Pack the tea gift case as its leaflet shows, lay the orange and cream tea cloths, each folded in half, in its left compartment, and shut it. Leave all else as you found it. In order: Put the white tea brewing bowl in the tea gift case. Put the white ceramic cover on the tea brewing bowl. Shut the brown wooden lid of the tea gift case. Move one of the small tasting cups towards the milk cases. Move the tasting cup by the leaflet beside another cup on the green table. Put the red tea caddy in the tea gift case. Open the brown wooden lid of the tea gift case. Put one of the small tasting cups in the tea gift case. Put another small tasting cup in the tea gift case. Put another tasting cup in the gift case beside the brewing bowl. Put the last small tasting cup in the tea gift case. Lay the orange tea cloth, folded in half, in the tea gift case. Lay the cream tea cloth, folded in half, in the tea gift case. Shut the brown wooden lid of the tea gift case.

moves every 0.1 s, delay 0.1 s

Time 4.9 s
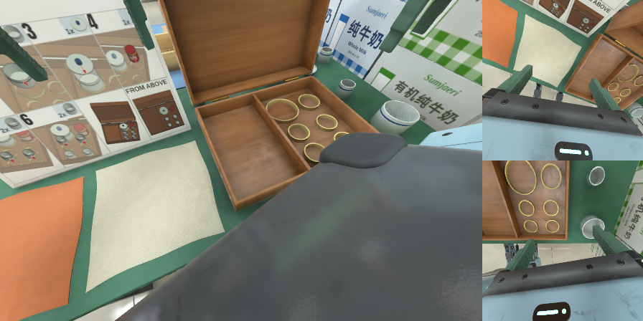C558 R576534332500600500580500560110e630490277 L460527296500600500580500561110e423494233 E464558

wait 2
R500501500 L500501500
Re502496501 Le499497500
Re503493502 Le498494499
Re503491502 Le498492499
Re503491502 Le498493499
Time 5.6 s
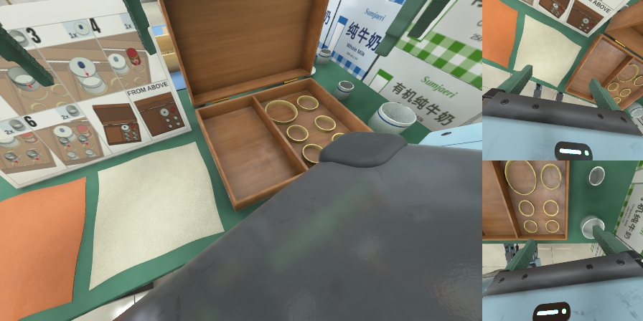C558 R576537333500600500580500560110e630491278 L460529297500600500580500560110e422495234 E464558

Re504489502 Le497491499
Re504488503 L499501501e497490499
R500501500e504488503 Le497490499
Re504488503 Le498490499
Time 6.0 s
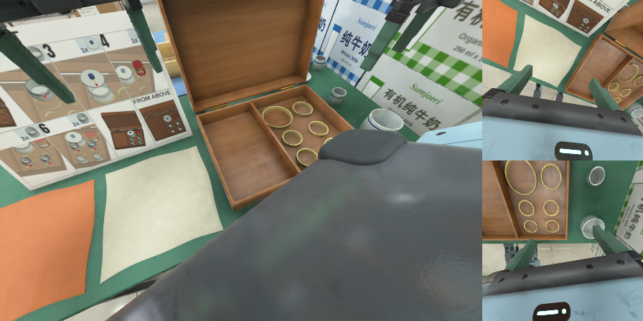C558 R574543334500600500580500560110e630493280 L458536299500600500580500560110e420498235 E464558

Re503488503 Le498489499
Re503488504 Le498489499
R500500500e503488504 Le498490499
Re503488503 Le498490499
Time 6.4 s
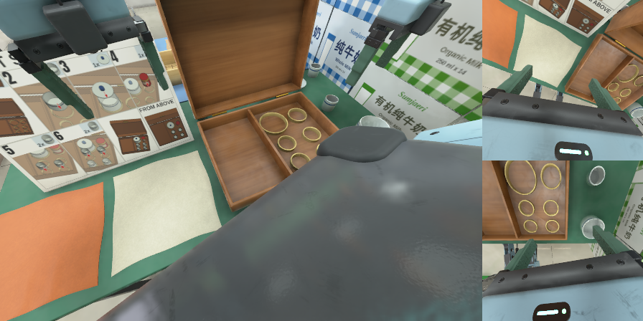C558 R573552336500600500580500560110e630496284 L457545301500600500580500560110e417502236 E464558

Re503488503 Le498489499
R500499500e503488504 L500500500e499489499
Re502488504 Le499489499
Re502490503 Le499491500
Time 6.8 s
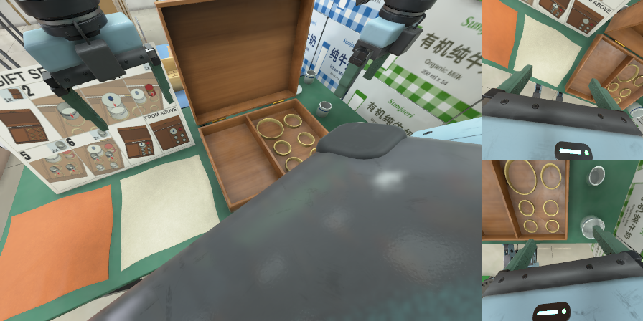C558 R571561338500600500580500560110e630500287 L455553303500600500580500561110e415506237 E464558

Re502492503 L500500500e499493500
R500499501 L500499500e500494500
hold
Re500497500 Le500498500
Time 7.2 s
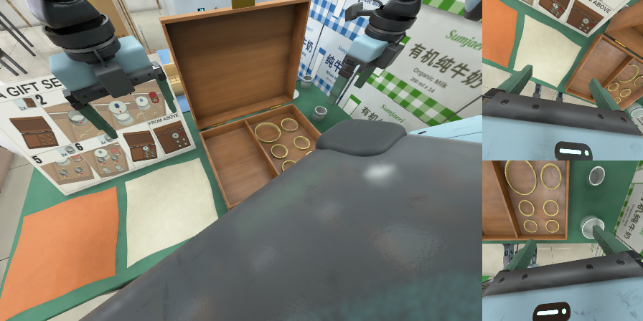C558 R570568340500600500580500560110e630504290 L454561304500600500580500561110e414510239 E464558

hold
hold
hold
hold
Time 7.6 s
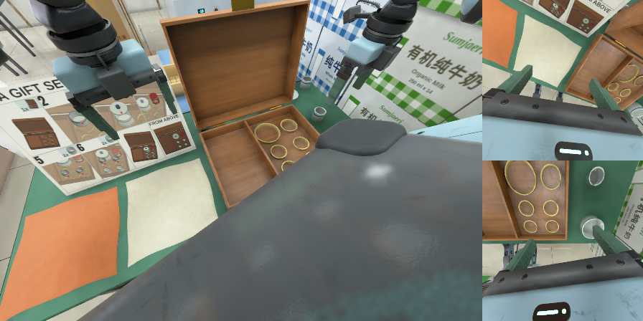C558 R570569340500600500580500560110e629504291 L454562304500600500580500561110e414510239 E464558

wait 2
R498500500500499500500
R496501501500497500500
R493503501500495500500
R490504502500494499500
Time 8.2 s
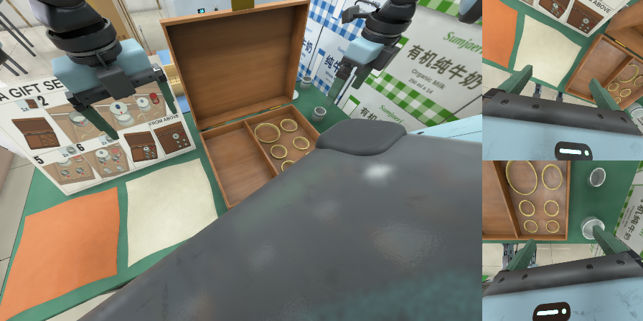C558 R569569340500600500579500562110e629504292 L454561304500600500580500561110e414510239 E464558

R488505502499493499500
R486505502499492500500
R484506502499491500500
R483508502500490500500
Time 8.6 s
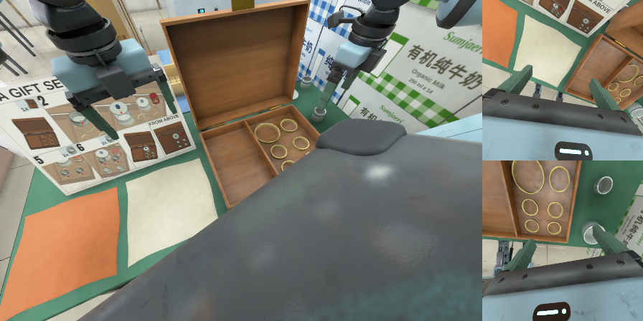C558 R564571340501600499572500570110e627508298 L454561304500600500580500561110e414510239 E464558

R483509502500490501500e496520518
R483510502499490502500e496524518
R484510502499490503500e496526516
R486511501499491503500e497529514
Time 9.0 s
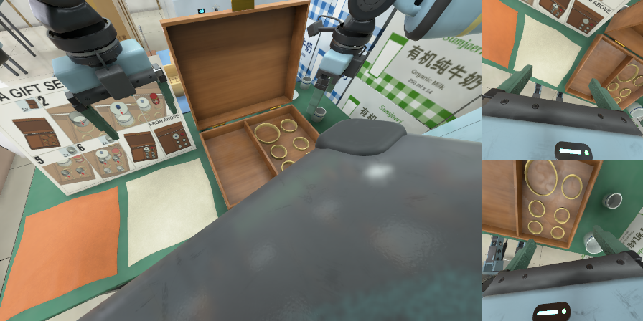C558 R557576341500600498561502580110e625516306 L454561304500600500580500561110e414510239 E464558

R487511501500492504500e499531511
R491512502500494504500e500533508
R495512502499495504500e502534505
R500512503499497505500
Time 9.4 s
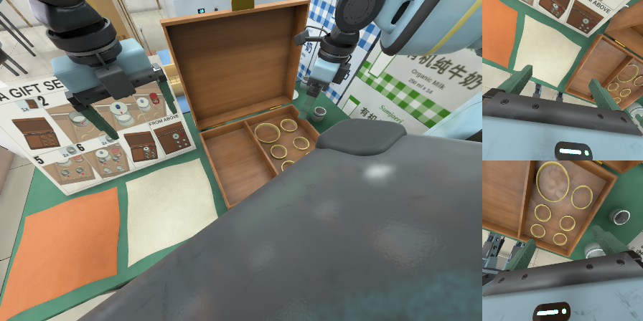C558 R551581342495600497551506586110e624529311 L454561304500600500580500561110e414510239 E464558

R505512503500499504500e506535495
R510512503500501504500e507532491
R516512503500503503500e509529486
R522512504500505502500e511528482
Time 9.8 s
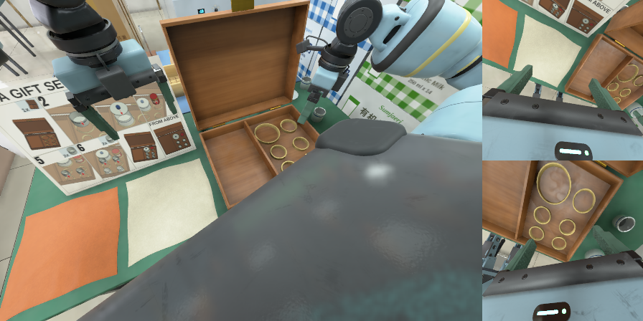C558 R553586343489599496548509587110e626545309 L454562304500600500580500561110e414510239 E464558

R526511504501506501500e510525480
R531511501500507500500e511522477
R534509500500507499500e512517475
R538509499500508497500e512514474
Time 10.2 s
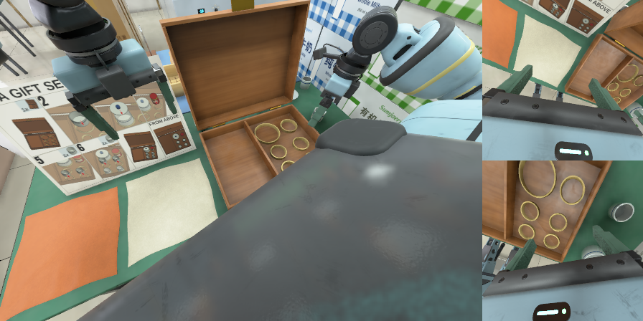C558 R565591344486599497556511582110e631556300 L454561304500600500580500561110e414510239 E464558

R539507498501508496500e512508474
R538506496501509496500e511506474
R537504494500508496500e510505475
R536502494500508496500e508502478
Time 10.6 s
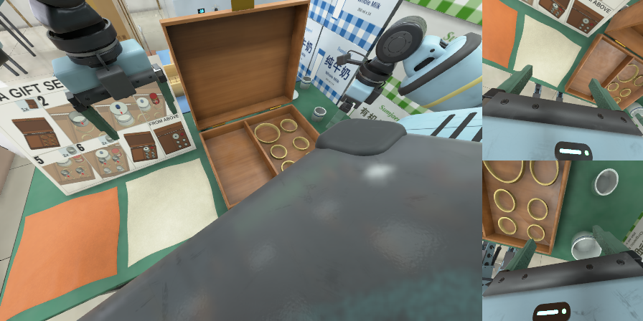C558 R583595343491600499567507574110e636561288 L454562304500600500580500560110e414510239 E464558

R532501493500507496500e507501480
R528499493500506496500e506498483
R523499494500505496500e505498486
R518499495500504497500e503498490
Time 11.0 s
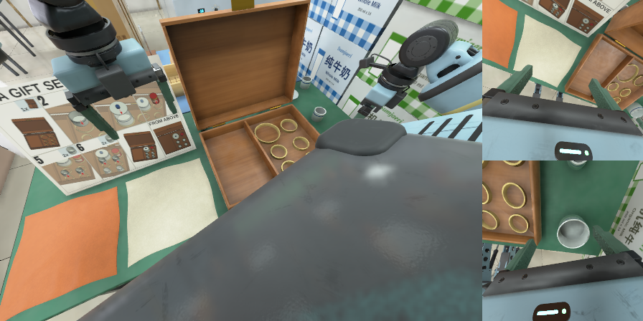C558 R598595340496600500575503566110e640561279 L454561304500600500580500561110e414510239 E464558

R512499497500502498500
R507499498500501498500
L500500500
R500500500500500500500
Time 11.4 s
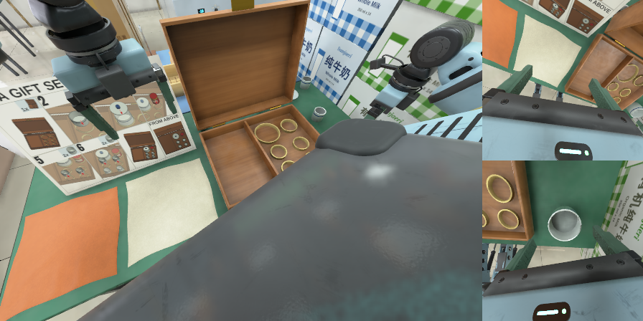C558 R603594338499600500577501563110e641561275 L454561304500600500580500561110e414510239 E464558

hold
hold
R499510501502500501500e503496493
R498518501503500502500e504495489
R499519500e503497491
